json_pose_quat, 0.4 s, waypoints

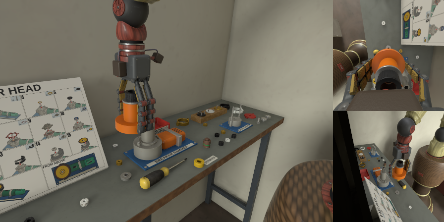R 563 1 179, 0 1 -100, 96 -27 0, 97. Camera 212 401 411, 49 -80 -36, -85 -53 3
{"arm": {"position": [0.563, 0.001, 0.179], "rotation": [0.004, -0.797, -0.604, -0.002], "gripper": 0.097}}

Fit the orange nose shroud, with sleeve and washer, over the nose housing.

{"arm": {"position": [0.594, -0.106, 0.197], "rotation": [0.000, -0.798, -0.603, 0.001], "gripper": 0.085}}
